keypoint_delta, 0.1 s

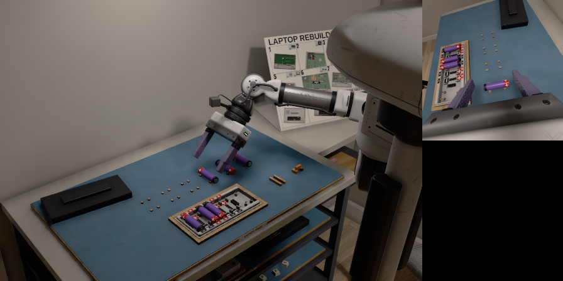R 1 663 1059, -53 72 -45, -65 0 76, 84. Camera 732, 1 50 87, 100 -1 0

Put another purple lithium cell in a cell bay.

R500507501
